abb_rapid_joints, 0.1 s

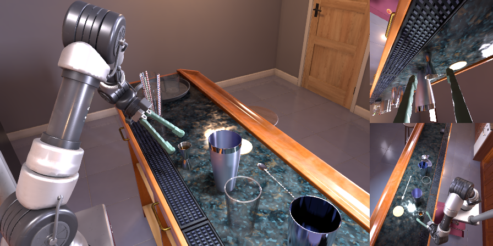R joints -25 32 42 117 -69 79 148, 430 243 100, 56 -49 -66, 66 75 1, 79. Torso joints 331. Camera 199 -488 627, 30 80 -52, 92 -39 -7
MoveAbsJ [-24.6,31.6,41.6,117.5,-69.4,79.4,147.9], vmax, fine, tool0;
g_MoveTo 79.0;
Set_torso [331.3];

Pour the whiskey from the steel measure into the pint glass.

MoveAbsJ [-23.5,34.3,40.6,119.3,-72.9,77.6,151.0], vmax, fine, tool0;
Set_torso [330.2];
